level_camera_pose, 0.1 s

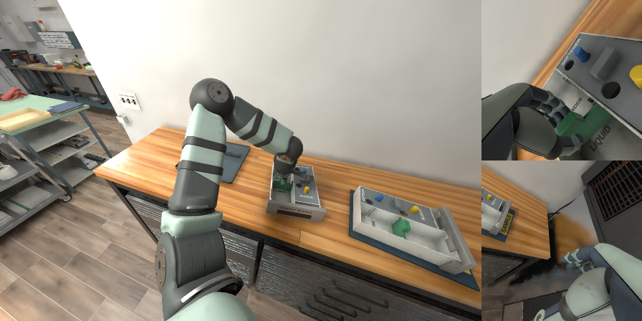R 482 127 -138, 0 100 0, 87 0 50, 81, tips 13 -10 103, 18 89 104, 3 90 105, -11 90 102. L 176 488 460, -1 100 -1, -32 -1 -95, 28, tips 13 -19 104, 18 -60 105, 4 -60 105, -10 -60 103. Base. Head 60 40. Camera 1584, 0 64 77, 100 0 0
R621532215500600500587500550081t500500500i500500500m500500500r500500500 L544622365499600499468499405028t500500500i500500500m500500500r500500500 B500500500 E500500

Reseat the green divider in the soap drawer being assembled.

L544622365499600499468499405027t500499500i500501500m500502500r500502500
